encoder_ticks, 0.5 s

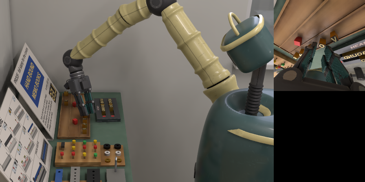R joints 142 16 -7 94 4 -71 23, 690 -357 50, -36 29 -88, -62 -78 0, 24. Torso joints 443. Base. Camera 214 1326 997, 14 -89 -43, -98 -18 5
3663,2229,1970,3119,2089,1238,2309,24,443,0,0,2048

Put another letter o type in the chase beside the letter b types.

3666,2228,1969,3118,2089,1234,2310,0,443,0,0,2048
